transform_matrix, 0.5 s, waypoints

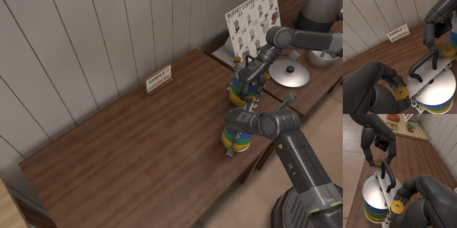R 614 94 187, -29 19 -94, 57 82 -1, 20, tips 15 29 124, 24 65 125, 6 64 125, -10 43 56, -22 42 51. L 590 237 186, -2 -21 -98, -99 11 0, 19, tips 19 -29 124, 22 -64 126, 5 -62 124, -10 -43 56, -22 -41 51. Base. Camera 507 728 883, 35 -47 -81, -81 -58 -1
right matrix: -0.771 0.568 -0.289 0.614 0.536 0.823 0.190 0.094 0.345 -0.008 -0.938 0.187; gripper: 0.020; thumb: 0.015 0.029 0.124; index: 0.024 0.065 0.125; middle: 0.006 0.064 0.125; ring: -0.010 0.043 0.056; little: -0.022 0.042 0.051
left matrix: -0.106 -0.994 -0.023 0.590 -0.972 0.109 -0.207 0.237 0.208 0.001 -0.978 0.186; gripper: 0.019; thumb: 0.019 -0.029 0.124; index: 0.022 -0.064 0.126; middle: 0.005 -0.062 0.124; ring: -0.010 -0.043 0.056; little: -0.022 -0.041 0.051
base: 0.000 0.000 0.000

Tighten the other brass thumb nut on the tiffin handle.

right matrix: -0.770 0.569 -0.289 0.614 0.536 0.823 0.190 0.095 0.346 -0.008 -0.938 0.188; gripper: 0.023; thumb: 0.015 0.028 0.124; index: 0.024 0.067 0.125; middle: 0.006 0.065 0.125; ring: -0.010 0.044 0.055; little: -0.021 0.042 0.051
left matrix: -0.113 -0.993 -0.027 0.590 -0.971 0.116 -0.209 0.235 0.210 0.002 -0.978 0.187; gripper: 0.020; thumb: 0.019 -0.028 0.125; index: 0.022 -0.066 0.126; middle: 0.005 -0.063 0.124; little: -0.021 -0.041 0.051
